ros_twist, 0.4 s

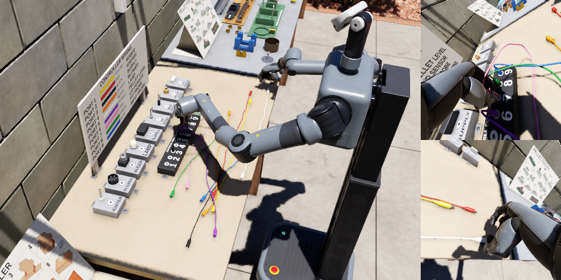R 393 -504 47, 2 0 -100, 95 -32 2, 10, tips 18 28 107, 26 65 109, 6 44 75, -13 40 66. L 670 -46 72, 5 -8 -100, -54 84 -9, 3, tips 17 -36 123, 24 -56 124, 6 -54 124, -14 -43 56. Base. Camera 111 1420 1361, 21 -72 -66, -95 -31 3

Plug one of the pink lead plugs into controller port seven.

right_twist: {linear: {x: 0.000, y: 0.000, z: 0.000}, angular: {x: 0.00, y: 0.00, z: 0.00}}
right_gripper: {position: 0.011}
right_thumb: {thumb_x: 0.000, thumb_y: 0.000, thumb_z: 0.000}
right_index: {index_x: 0.000, index_y: 0.000, index_z: 0.000}
right_middle: {middle_x: 0.000, middle_y: 0.000, middle_z: 0.000}
right_ring: {ring_x: 0.000, ring_y: 0.000, ring_z: 0.000}
left_twist: {linear: {x: -0.001, y: 0.005, z: -0.028}, angular: {x: 0.00, y: 0.00, z: 0.00}}
left_gripper: {position: 0.000}
left_thumb: {thumb_x: -0.001, thumb_y: -0.021, thumb_z: -0.010}
left_index: {index_x: 0.000, index_y: 0.009, index_z: -0.003}
left_middle: {middle_x: 0.000, middle_y: 0.007, middle_z: -0.004}
left_ring: {ring_x: 0.000, ring_y: 0.000, ring_z: 0.000}
cmd_vel: {linear: {x: 0.000, y: 0.000}, angular: {z: 0.000}}
